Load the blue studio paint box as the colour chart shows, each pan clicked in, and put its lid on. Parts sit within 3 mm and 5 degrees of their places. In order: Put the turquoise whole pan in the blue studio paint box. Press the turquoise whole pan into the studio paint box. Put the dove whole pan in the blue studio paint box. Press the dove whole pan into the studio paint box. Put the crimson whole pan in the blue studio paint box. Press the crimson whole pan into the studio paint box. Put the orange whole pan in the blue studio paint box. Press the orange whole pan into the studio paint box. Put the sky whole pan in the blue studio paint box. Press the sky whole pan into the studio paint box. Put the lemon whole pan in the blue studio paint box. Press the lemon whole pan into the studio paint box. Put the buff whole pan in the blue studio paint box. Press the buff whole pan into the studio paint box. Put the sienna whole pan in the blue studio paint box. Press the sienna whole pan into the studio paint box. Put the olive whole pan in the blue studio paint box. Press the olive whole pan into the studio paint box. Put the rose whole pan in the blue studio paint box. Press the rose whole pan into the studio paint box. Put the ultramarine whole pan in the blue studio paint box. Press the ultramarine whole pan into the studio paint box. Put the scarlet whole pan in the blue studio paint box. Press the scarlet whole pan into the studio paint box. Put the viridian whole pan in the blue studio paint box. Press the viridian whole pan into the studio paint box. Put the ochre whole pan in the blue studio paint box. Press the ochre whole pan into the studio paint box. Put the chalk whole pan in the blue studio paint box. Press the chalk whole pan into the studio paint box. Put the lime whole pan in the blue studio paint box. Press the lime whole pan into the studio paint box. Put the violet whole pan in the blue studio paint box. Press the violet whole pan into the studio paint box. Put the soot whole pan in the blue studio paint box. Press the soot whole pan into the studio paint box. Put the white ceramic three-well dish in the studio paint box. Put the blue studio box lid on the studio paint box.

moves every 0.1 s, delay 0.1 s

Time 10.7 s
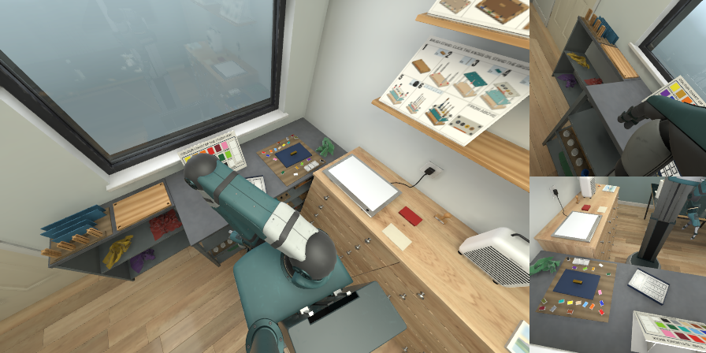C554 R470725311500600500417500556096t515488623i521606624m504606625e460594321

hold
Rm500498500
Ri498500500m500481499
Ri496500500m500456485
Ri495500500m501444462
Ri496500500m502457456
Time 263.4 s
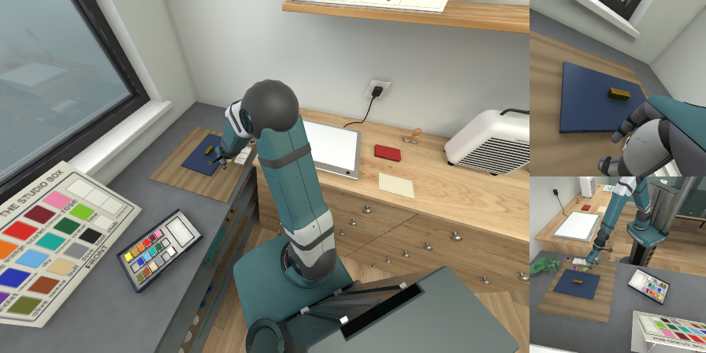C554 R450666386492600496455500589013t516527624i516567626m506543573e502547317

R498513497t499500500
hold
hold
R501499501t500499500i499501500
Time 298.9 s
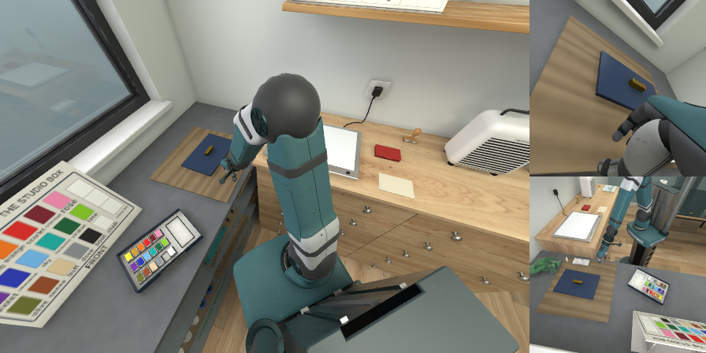C554 R463667370509600502435504576018t515524624i515570626m506543574e508541308

R509500489512475488500
R509500489513476488500
R510501489515476489500
R509501490515478491500
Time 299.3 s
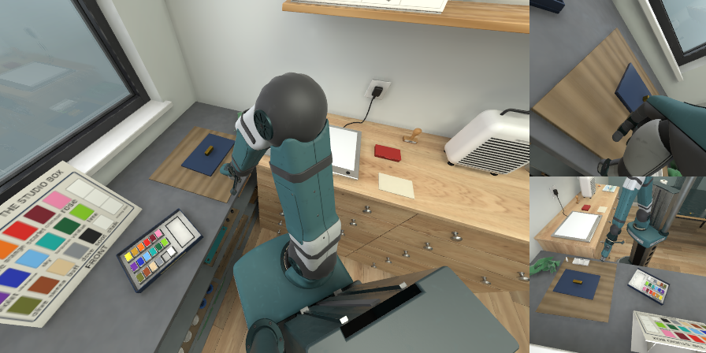C554 R467666366521595525414506550018t515524624i515570626m506543574e509539304

R506501493510486494500
hold
hold
hold
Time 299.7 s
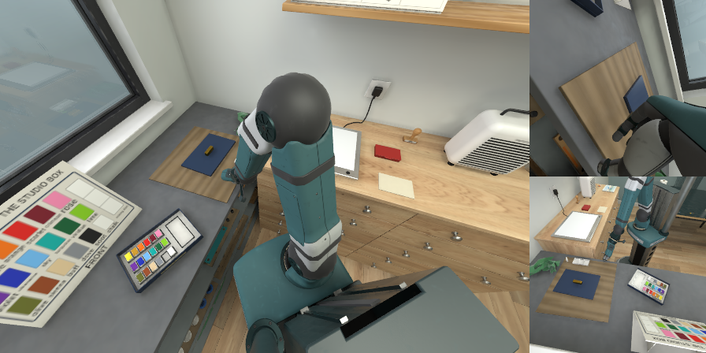C554 R469666364522589540407507536018t515524624i515570626m506543574e510538303

R502494510498505501500
R504489523495510502500t500495500i500505500
R508490541491518503500
R511495555488523505500
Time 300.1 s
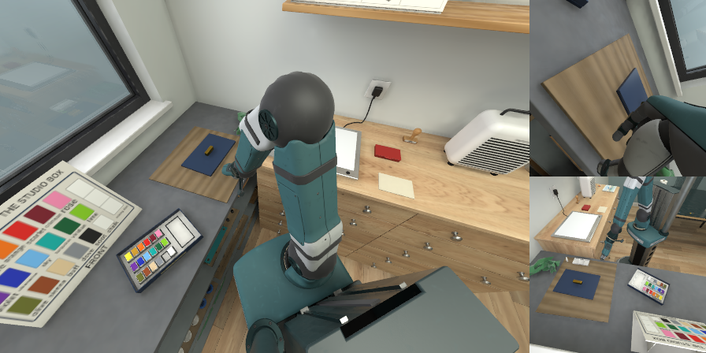C554 R470664373524592531412507547022t515521624i515573626m506543574e511539305

R514498565488527506500
R516499569489527507500
R518499569491527507500
R518499570492526508500
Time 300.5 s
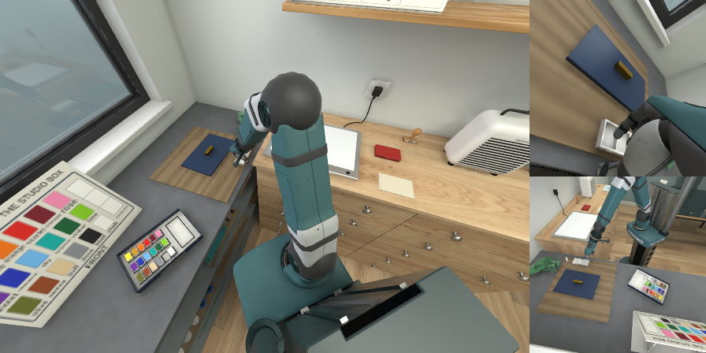C554 R475663395523597508431510572025t515519624i515575626m506543574e510543315

R518500569493525508500
R518500568494524508500
R518501562495522507500
R516501555497519507500
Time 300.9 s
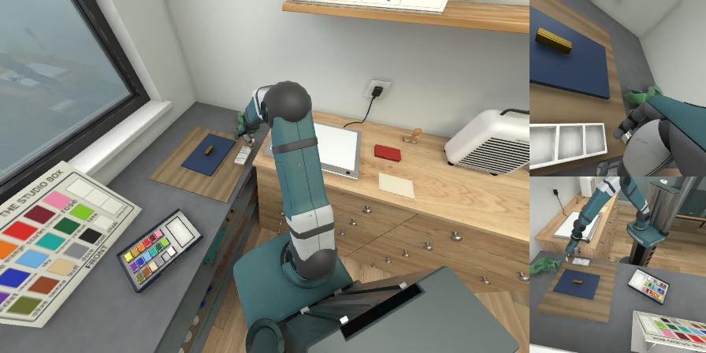C554 R481663422513599491459513590025t515519624i515575626m506543574e511554331

R512503543498515505500
R509505530499510504500
R505504516500505502500
R502502506501502501500
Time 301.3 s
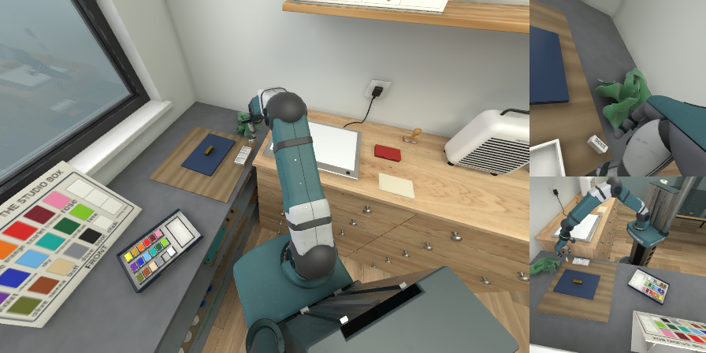C554 R485665437504599486476515596025t515519624i515575626m506543574e512566342

hold
hold
R495505497496501500500
R490511494493503501500
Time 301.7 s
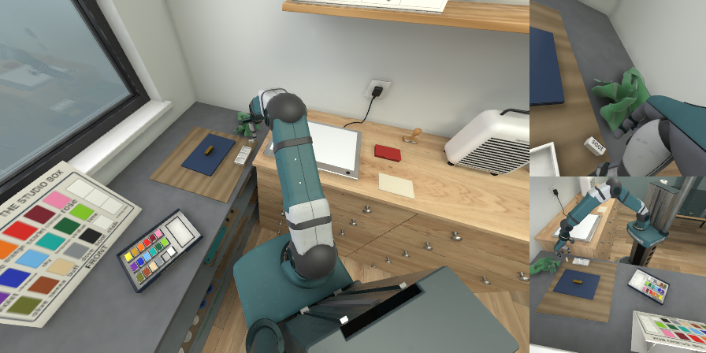C554 R485665438503599486477514596025t515519624i515575626m506543574e512566343

R491518494494503501500
R496518496
R500510496499500500500
R501501495
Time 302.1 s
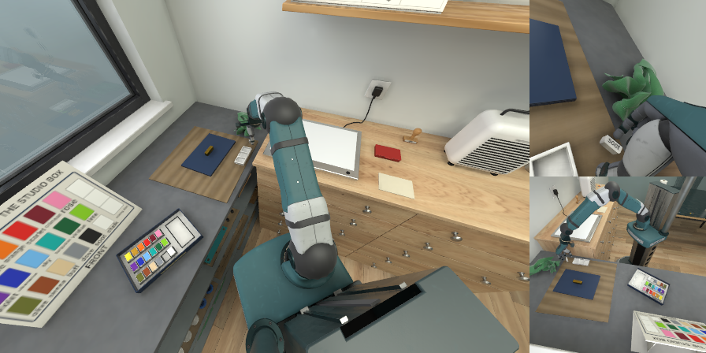C554 R483671435502598479479521596025t515519624i515575626m506543574e511570345

R501495493
R502494493
R502494493
R502495494
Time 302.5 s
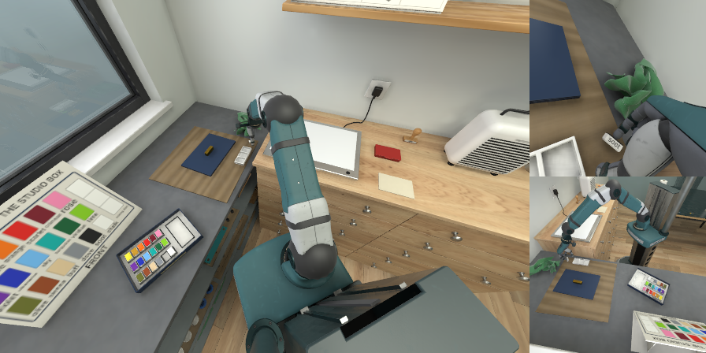C554 R483669432502598479479521596025t515519624i515575626m506543574e511567343

R501495493
R501496493
R502492496501500500500
R503490500503500501500t500502500i500498500
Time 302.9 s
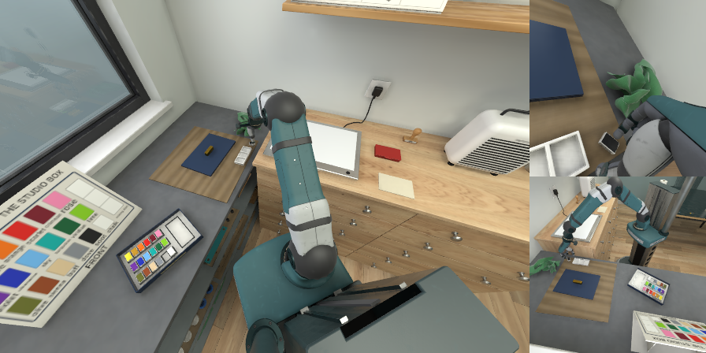C554 R484667430502598480479520596025t515519624i515575626m506543574e512564341

R505493508508501502500t500506499i500494499m500500499
R507499515512502503500t500501500i500498500m500500501
R506502512509502502500t500505500i500495499m500500499
R503501505504501501500t500500501i500501500m500500501
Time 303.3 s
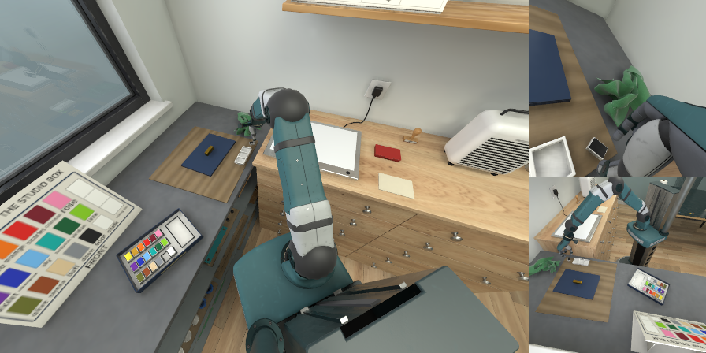C554 R486666435499600492481508598020t515522624i515571625m506543574e513563340

Ri500499500
Rt500499500i500501500
R500501500
R495506499501498500500
R491511497502497499500
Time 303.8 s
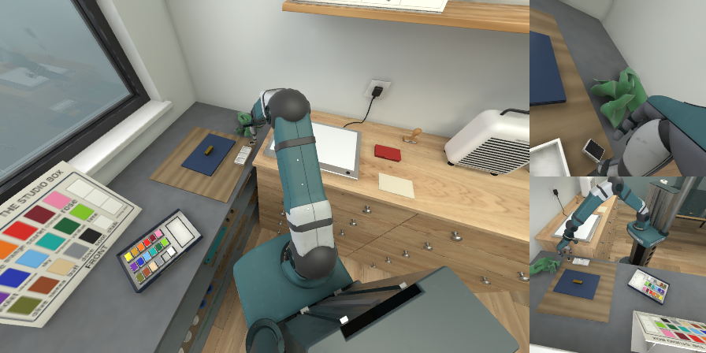C554 R486666435498600493481507598019t515523624i515571625m506543575e513563340

R492513497502497499500
R495511498
R498511499
R499510500500500500500
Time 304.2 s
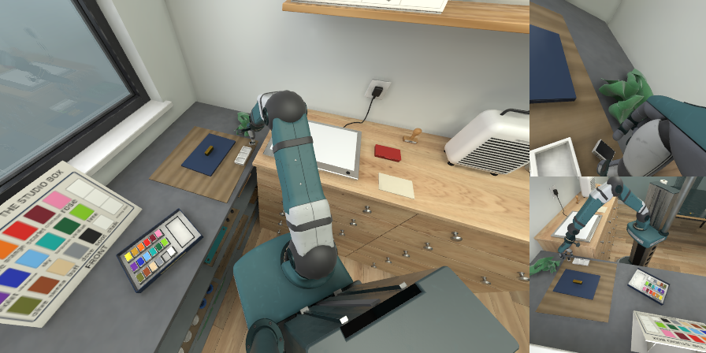C554 R483670434499600495477505597020t515523624i515571625m506543575e512564341

R500507500
hold
hold
Rt500506500i500495500
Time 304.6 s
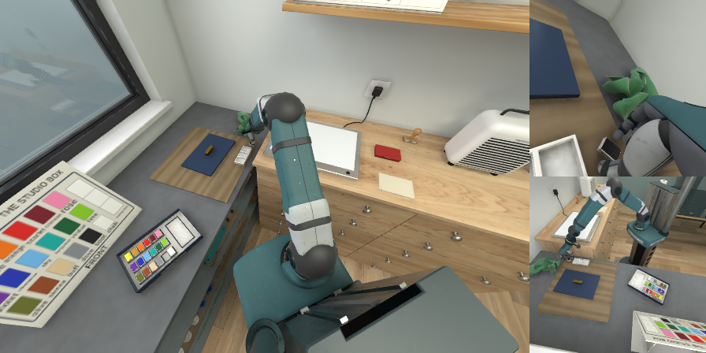C554 R483673434499600495477505597020t515523624i515571625m506543575e511566342

Rt500502500i500498500
Rt500506499i500496499m500500498
Rt500504500i500496500m500501500
hold
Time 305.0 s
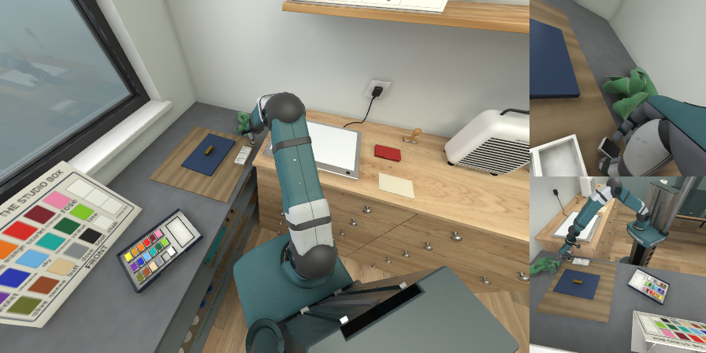C554 R483673434499600495477505597012t515528624i515567625m506543573e511566342

Rm500500501
Rt500503500i500496500
Rt500504500i500496500
Rt500501500i500499500
Rt500505499i500496499m500500498
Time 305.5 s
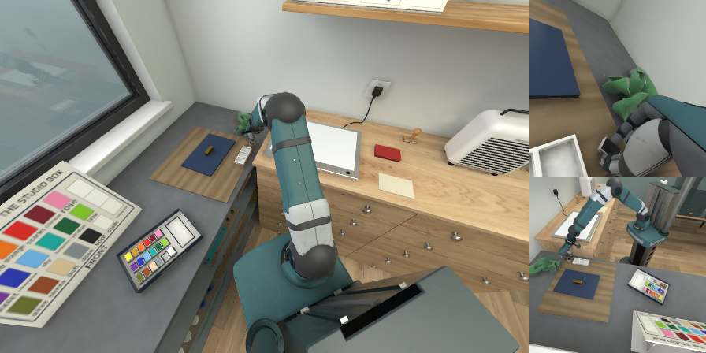C554 R483673434499600495477505597007t515531625i515563626m506543574e511566342

Rm500500497
Rt500505499i500495499
R500499500i501495499m500500497
R500492500t500505499m500500497
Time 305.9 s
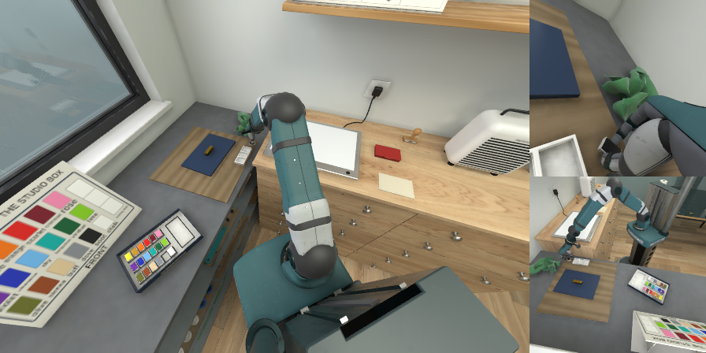C554 R483673434499600495477505597006t515532624i515562625m506544572e511566342

R500485500m500500497
R500480500m500500497
R500482500
R500488500
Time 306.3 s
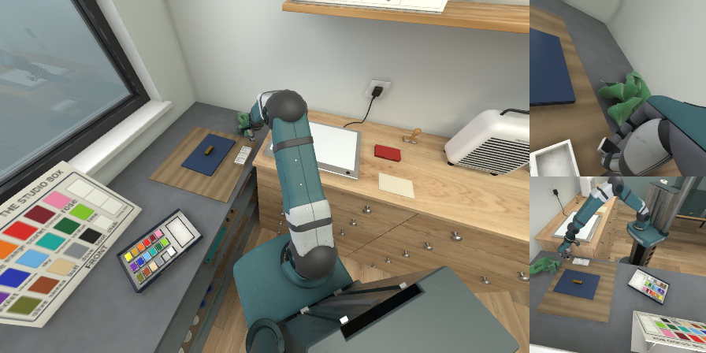C554 R483667434499600495477505597006t515532624i516562625m507544568e512563340

hold
hold
hold
R492499488500498500500
R484499474500496500500
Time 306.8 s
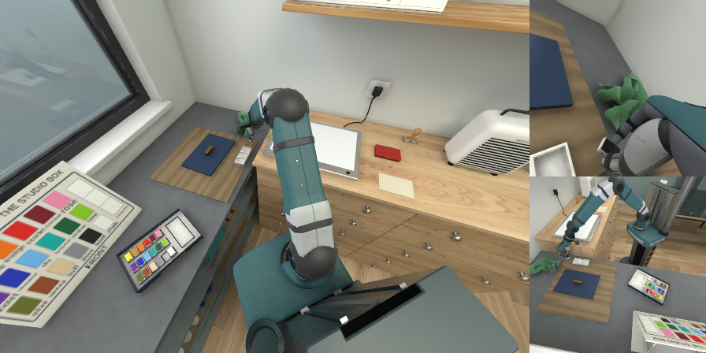C554 R483665434499600495477505597006t515532624i516562625m507544568e512562339

R475499460500494500500
R470500451500492500500
R467500446500490500500
R465499443499490500500
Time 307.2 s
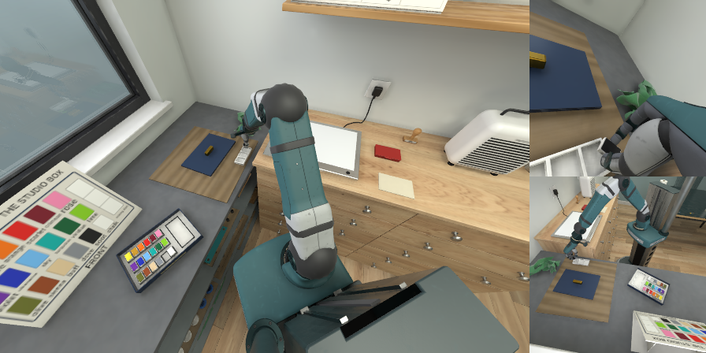C554 R473665417500600495468504595006t515532624i516562625m507544568e508553329

R464499443499489500500
R464500443499489500500
R466501446499489500500
R469502451499490500500
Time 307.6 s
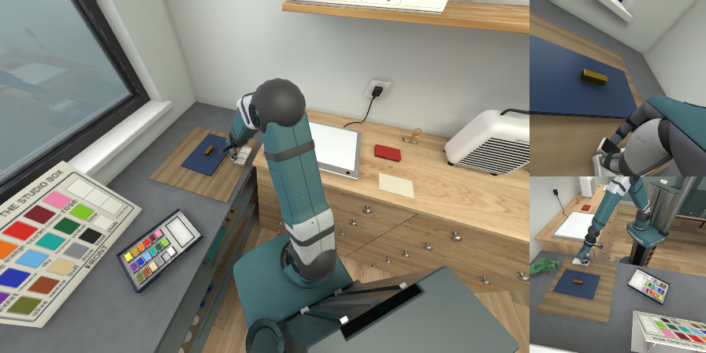C554 R459665394501600495454505589006t515532624i516562625m507544568e504547318

R475503461499492500500
R481505472500494500500
R486508480500495500500
R489511485
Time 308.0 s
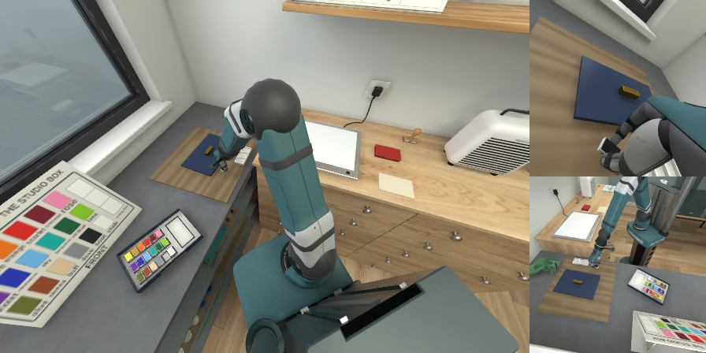C554 R451667380501600495444505583006t515532624i516562625m507544568e502546314

R493516491499499500500
R497518497
R499512500
R500504500
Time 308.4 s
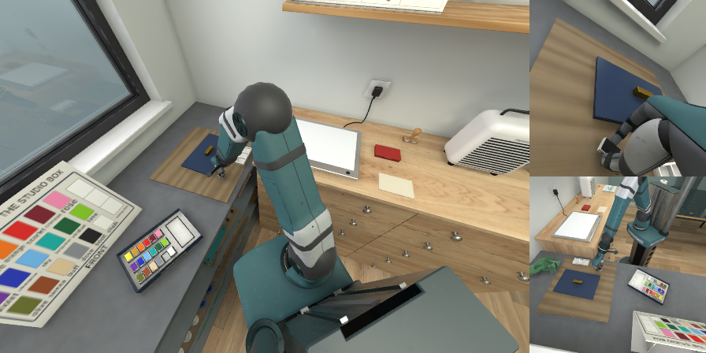C554 R449673377501600494443506582006t515532624i516562625m507544568e499548317

hold
hold
R499500499504489495500t501505499i500496499m500500499
R498500498509479490500t502504499i500497499
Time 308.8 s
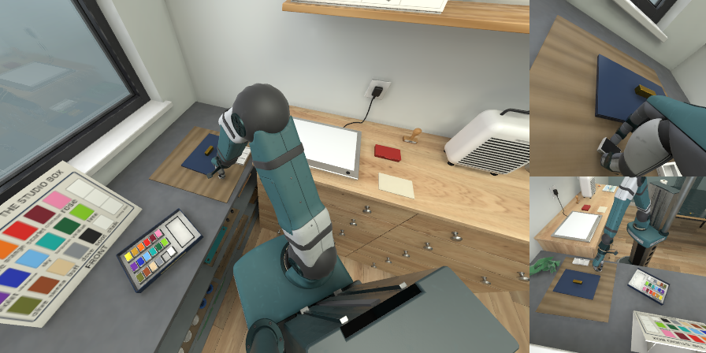C554 R448673377502600495442505581006t515532624i516562625m507544568e498548316

R497500497512473488500t501503499i500498499m500500501
R498501496513473488500t501502499
R499501496514474489500i500498500m500500502
R499501496515475491500t499501500i500498500m500500502
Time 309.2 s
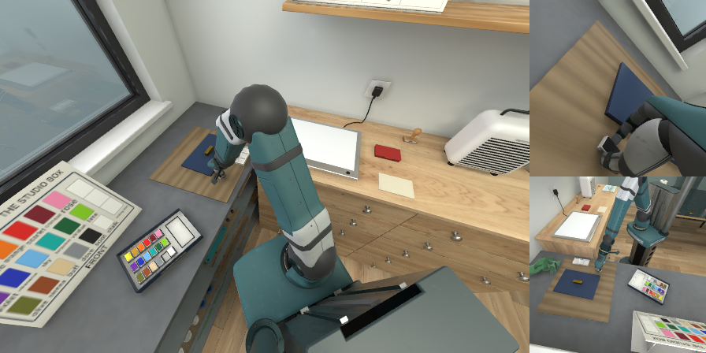C554 R448673377517597515417505556006t516532624i515563625m507544568e497548315

R499501496517476492500m500500502
R500502495519476492500m500500502
R501502495521478493500
R501503495522479495500m500500502
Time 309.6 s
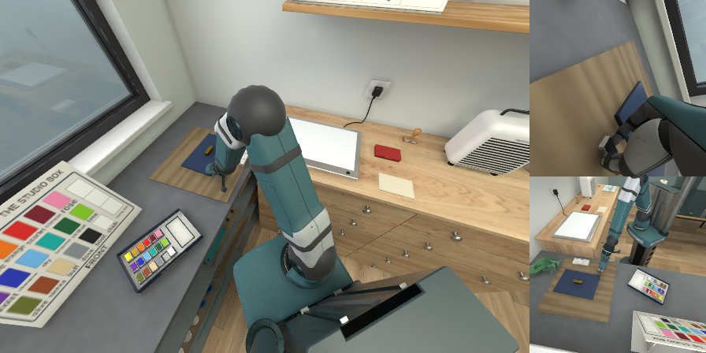C554 R448673376518587545404506526007t516532625i515563626m507544570e496548314

R502504496524481496500
R502504496524484497500t500501500i500499500m500500501
R501502497516490498500m500500499
R501501499507496499500t500499500i500501500
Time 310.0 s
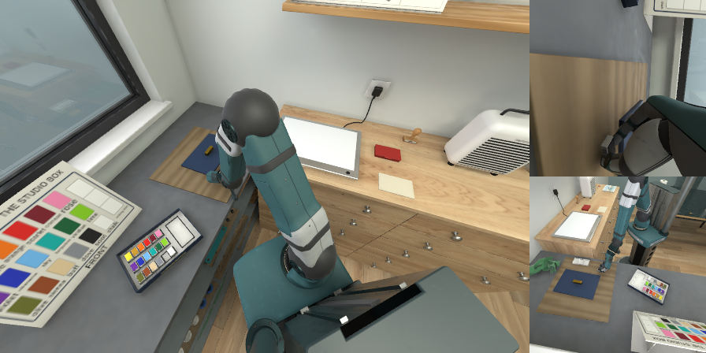C554 R448674376507567574400507504007t515531625i515563626m507544572e493551316

Rt500497500i500503500
Rt500495500i500505500
Ri500504500
Rm500500502
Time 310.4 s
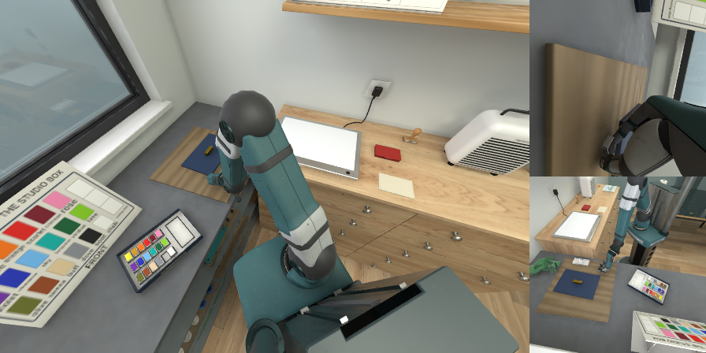C554 R448674376506565576400507502011t515529625i515566626m507544571e493551316

hold
R500499500498501501500t500495500i500504500
R499494502489507501500t500492500i500507500m499500502
R498488503480513502500
